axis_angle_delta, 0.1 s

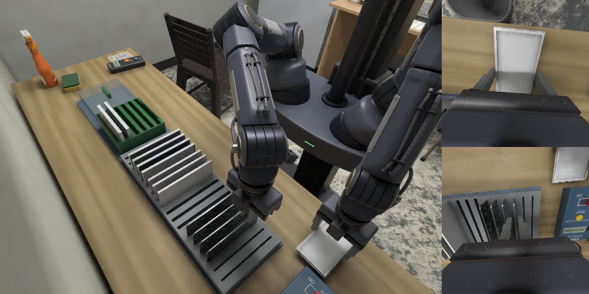R 532 137 914, 0 0 -100, 1 100 0, 13. L 384 288 830, 0 0 -100, 1 100 0, 85. Base. Camera 777 316 1449, -45 -52 -73, -77 64 2

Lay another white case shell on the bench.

right position: 0.0 -0.1 -1.1
left position: 0.0 0.0 -1.0; gripper: 7.9
base: 0.0 0.0 0.0
